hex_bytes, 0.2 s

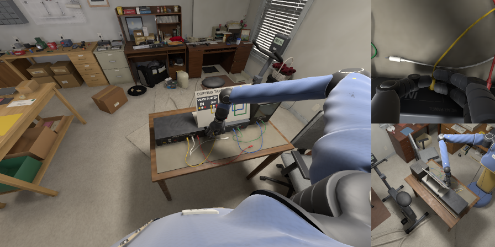R 212 764 556, -1 100 6, -97 0 -25, 2, tips 0 -14 159, 15 9 160, -15 12 161. Base. Camera 808, 0 75 66, 100 0 0

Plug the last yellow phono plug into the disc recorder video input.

800800800800800800FFF80071A8748008D784D8008CD841800800800
